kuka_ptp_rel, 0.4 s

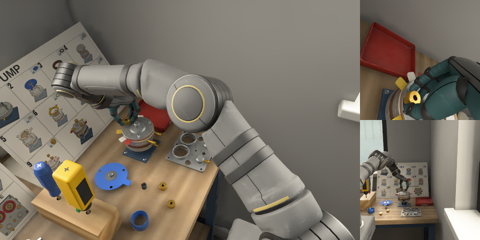R joints 35 59 42 56 -68 95 122, 533 -233 106, 0 0 -100, -49 -87 0, 15, tips 12 24 105, 20 52 106, 6 51 105. Torso joints 573. Base. Camera 143 204 638, 33 -64 -69, -90 -43 -3

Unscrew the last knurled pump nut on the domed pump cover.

PTP_REL {A1 8.12, A2 -7.89, A3 4.02, A4 17.55, A5 -5.30, A6 -13.99, A7 -9.76}
GRIP(0.0)
SET_thumb({thumb_x 1.2, thumb_y 5.6, thumb_z -1.5})
SET_index({index_x -0.5, index_y -3.4, index_z -1.3})
SET_middle({middle_x -0.4, middle_y -3.0, middle_z -1.3})
